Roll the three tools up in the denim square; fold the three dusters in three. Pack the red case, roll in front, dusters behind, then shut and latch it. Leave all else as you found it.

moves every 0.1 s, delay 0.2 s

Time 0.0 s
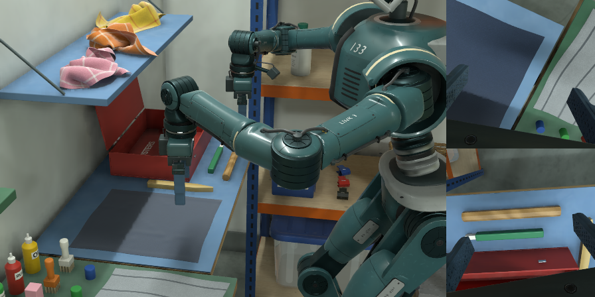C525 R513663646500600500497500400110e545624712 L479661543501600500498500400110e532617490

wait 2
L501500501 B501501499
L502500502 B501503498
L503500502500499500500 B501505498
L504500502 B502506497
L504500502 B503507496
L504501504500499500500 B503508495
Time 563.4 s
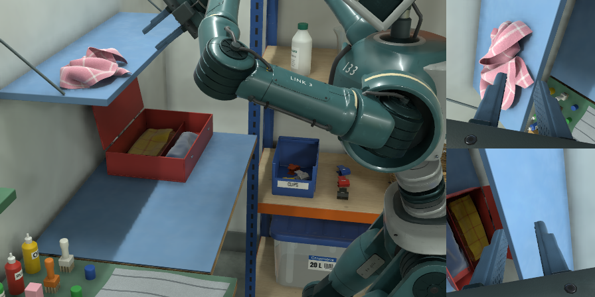C525 R472588629425564514437423512032e564568675 L462588575425564514562577484031e501578497

R499501498500500501500 L498503499486511505500
R499501498 L498503498486511505500
R499501498 L498502498487512504500
R499501498 L497503498487511504500
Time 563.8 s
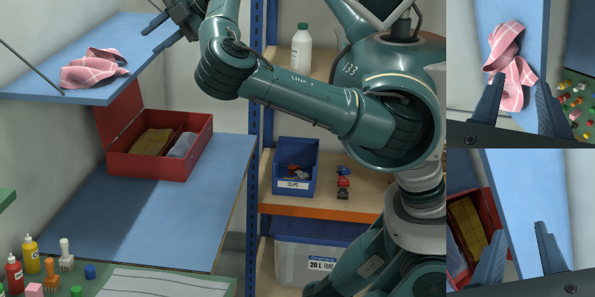C525 R472588628424563514438423512032e563568675 L461589574423562514554575461034e501578495

R498501498500500501500 L497504499487511504500
L498503499487511504500
R499501498 L498503498487511504503
R499501498 L498503499487511504500
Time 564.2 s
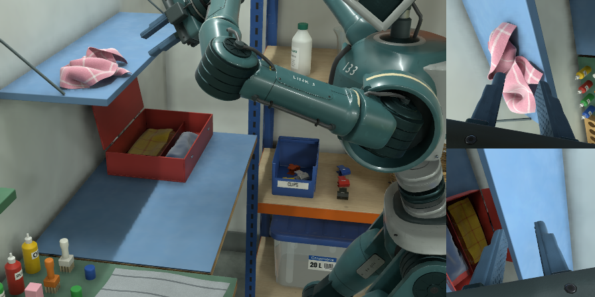C525 R471589628423563514438422512032e563568674 L460591574422560515539566436034e502577493

R499501498 L498503498487511504500
R499501499500500501500 L498503498487511504500
R499501499 L498503499487511504500
R499501499 L498503499487511504500
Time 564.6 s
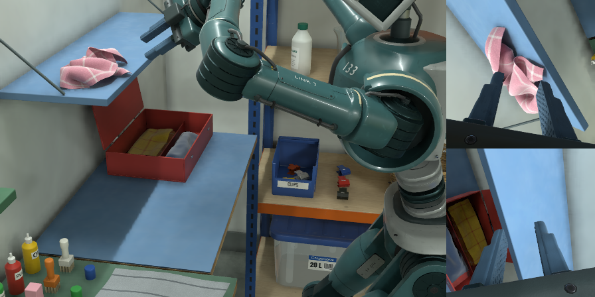C525 R471589627423563514438422512032e562567674 L459592573421559517524555420037e503576491

R499501498 L497503499487511504500
R499501498501500501500 L497503498487511504500
R499501498 L498504498487511504503
R499501498 L498504499486511504500
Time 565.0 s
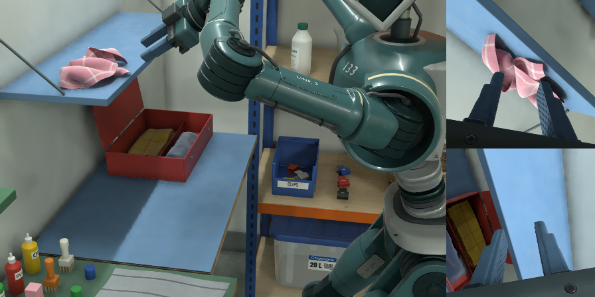C525 R470589626423562514439421512032e562568674 L458593572420557519506539408037e503576489

R499501498 L498503499487511505500
R499501498500500501500 L498503498487511505500
R499500498 L498503498487511504500
R499501498 L498503499487511504500
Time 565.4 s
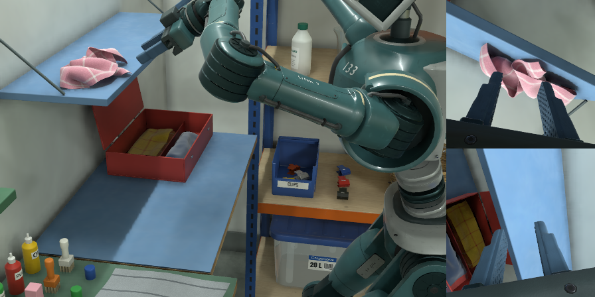C525 R470590625422561515440421511032e561567673 L457595572420556521488519403040e504575486

R498501498 L498504499487511504503
R498501498500500501500e501497499 L498504499487511504500
R499501498 L498503499487511504500
L498503498486511504500
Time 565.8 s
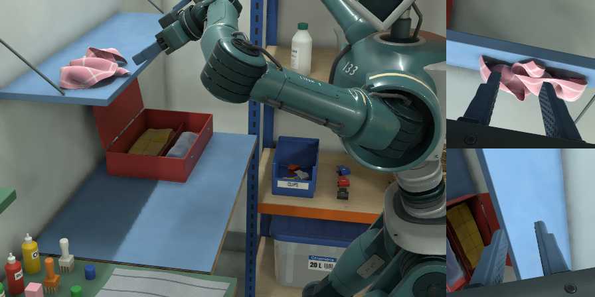C525 R469590624422560515441420511032e560567673 L456597571420556523471498404043e505575484

R499501499 L498503499487511504500
R498501498500500501500 L498504499487511504500
R498501498 L498504498487511504500
R499501498 L498503498487511504500
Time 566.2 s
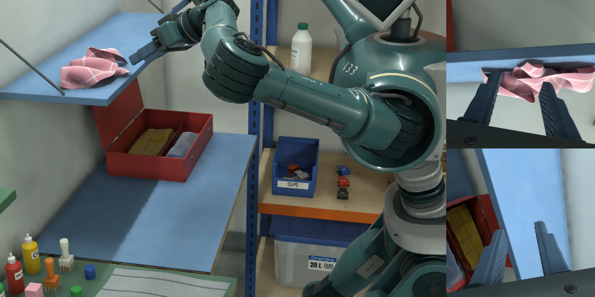C525 R469591624421560515441420511032e560566672 L455598571421556526456477413043e505574482

L499503499487511504503
R499501499500500501500 L498504499487511504500
R499501498 L498504499487511504500
R499501498 L498503498487511504500
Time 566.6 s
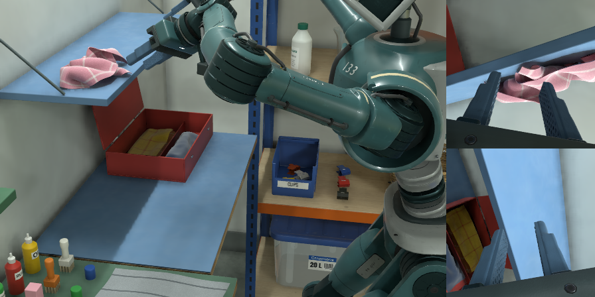C525 R468591623421559515442419511032e560566672 L455600570422557528444458429046e506574480

R499500498 L498503498487511505500
R499501498500500501500 L498504498487511505500
R499501498 L499504499487511504500
R499501498 L499504499487511504500
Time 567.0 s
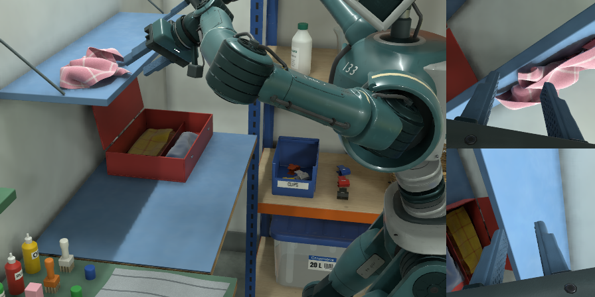C525 R468591622420558515443419511032e559566672 L454601569423557530437441450046e507573479

R499501499 L498503498487510504500
R499501499 L499502499492506502500
hold
hold
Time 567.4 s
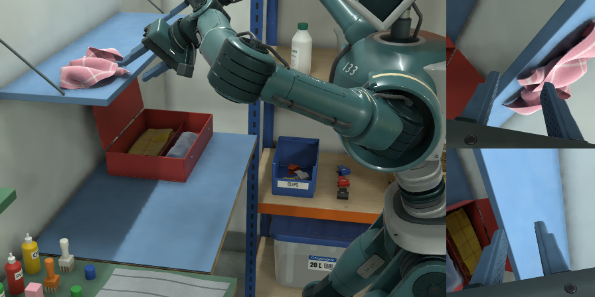C525 R467592621420558515443418511032e558567671 L453603569425559531434430473046e508573478

hold
L496502504
L493505509
L493507509
L495507506
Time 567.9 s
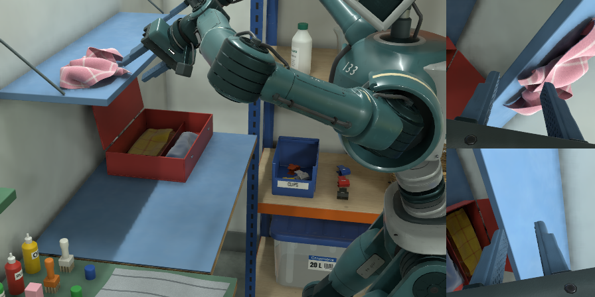C525 R467592621420558515443418511032e558567671 L452603570425559531434430473046e507573480

R500499500 L497508503
L499509502
L500509501
L500507501
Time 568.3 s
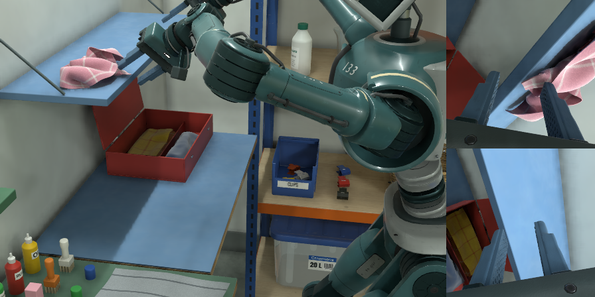C525 R467592621420558515443418511032e558567671 L450606572425559530434430473046e506574482

hold
hold
L501503500
L502503499
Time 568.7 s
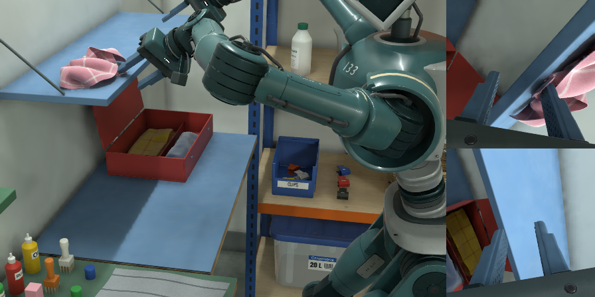C525 R467592621420558515443418511032e558566671 L450608572425558531434429473047e505575482

L504503499
L506503498
L508503498
L508503498
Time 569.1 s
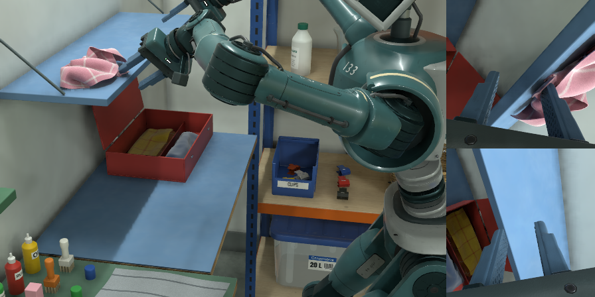C525 R467592621420558515443418511032e558566671 L451608572425558531435429473047e505575481

L505503498
hold
hold
hold
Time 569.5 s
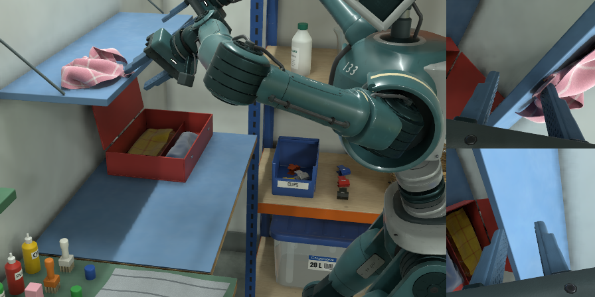C525 R467592621420558515443418511032e558567671 L454608572424558531435429473047e506575480

L500502499500500499495
L500501499500500499489
L500500498
L499502498500500498494
L498501499
L498501499499500498494
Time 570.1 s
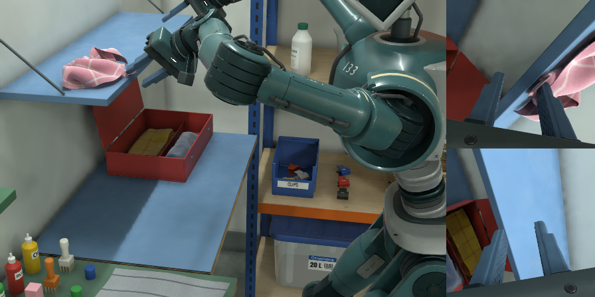C525 R467592621420558515443418511032e558566671 L454608571424558531435429473037e506574480

L498501499
L498502499500500499500
hold
L499502499500500499496
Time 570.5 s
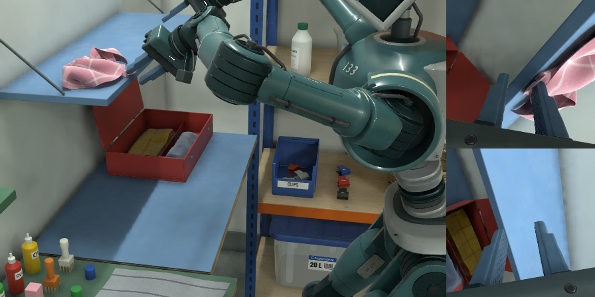C525 R467592621420558515443418511032e558567671 L453607571425558531434429474027e506574480

L499501499
L499501499500499499496
L498500499
L498499498500500499496
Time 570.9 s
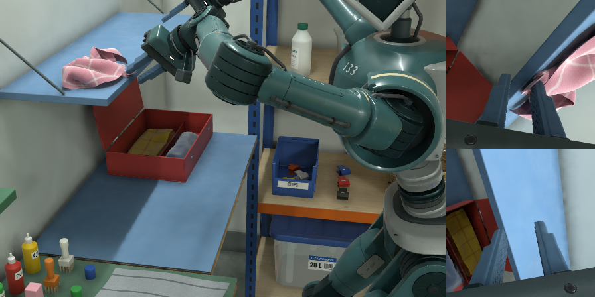C525 R467592621420558515443418511032e558566671 L452606571425558531434429473020e506574479

L497497497
L497496497
L498496499
hold
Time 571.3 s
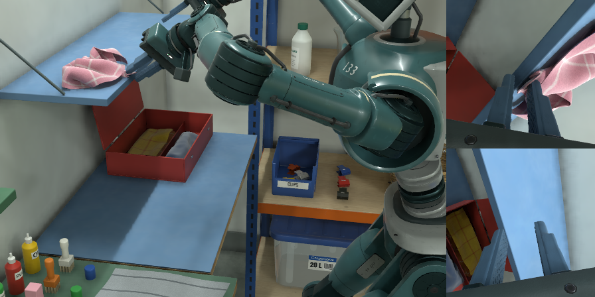C525 R467592621420558515443418511032e558567671 L452605570425559531434430473016e506574479

hold
hold
L500500500500500500484
hold
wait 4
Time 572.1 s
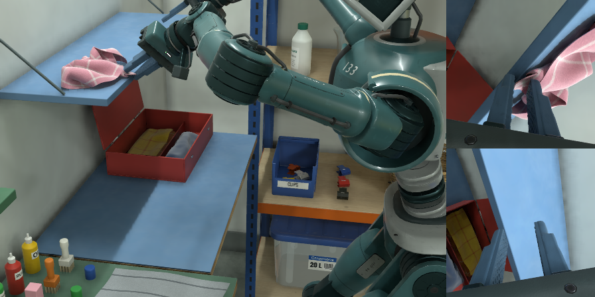C525 R467592621420558515443418511032e558566671 L451604570425559531434430473016e507574479

hold
hold
hold
hold
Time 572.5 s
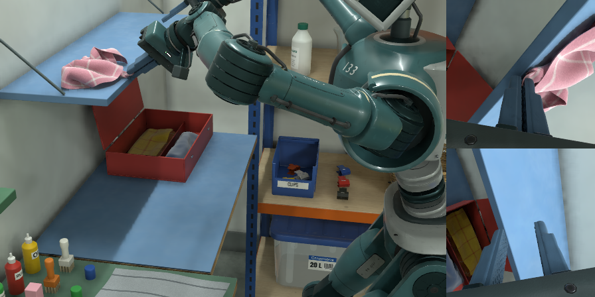C525 R467592621420558515443418511032e558566671 L451604570425559531434430473002e507574479

hold
L502498499505495498500
R500500499 L503495498510491495500
L504494498512489494500
R500500498 L504495498513489494500
L504495498513489494500
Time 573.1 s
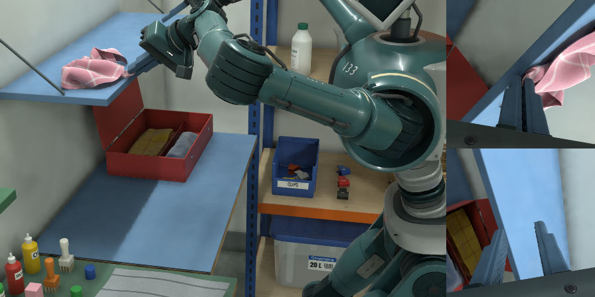C525 R467592621420558515443418511032e558566671 L452603569425559530434436461002e507574479

R499500498 L503495497512489494500
R499500498 L503495497512489494500
R499501498 L502495497512489494500
R500501498 L502496497513489494500
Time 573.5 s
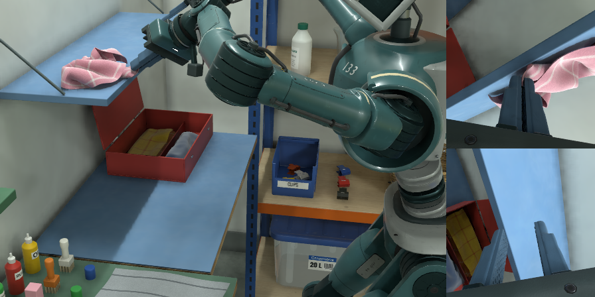C525 R467592621420558515443418511032e558566671 L454601568425560529437450441002e507574478

R500500498 L502496496513489495500
R500500497 L502496496512490495500
R500500497 L502496496512490494500
R499500497501500501500 L501496496512489494500
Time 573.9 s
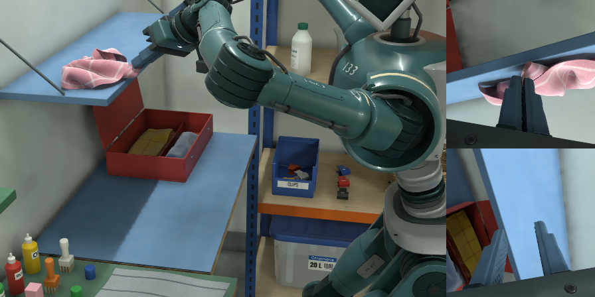C525 R467592620420558515443418511032e557566670 L455599567426561528445468423002e507575478

R499500497 L500496496511489495500
R499500497 L500496496511489495500
R499500497 L501496495511489495500
R499500497 L501496494511489496500
